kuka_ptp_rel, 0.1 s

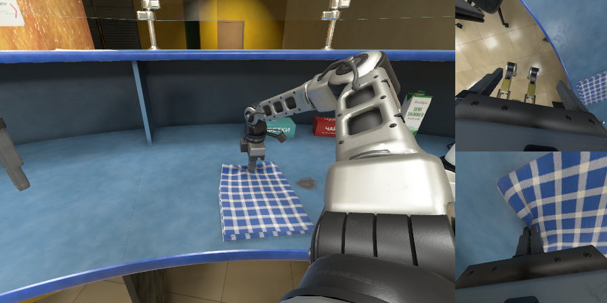R joints -27 112 -7 75 -65 55 -56, 385 -629 27, 11 -14 -98, -65 74 -18, 4. L joints 126 5 -95 75 -55 98 -109, 402 -32 273, 0 0 -100, 0 -100 0, 110. Torso joints 256. Camera 93 -74 408, 52 -72 -46, -81 -58 0

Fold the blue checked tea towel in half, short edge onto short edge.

R: PTP_REL {A1 4.84, A2 2.17, A3 -6.40, A4 5.52, A5 -4.52, A6 -5.50, A7 6.17}
R: GRIP(0.0)
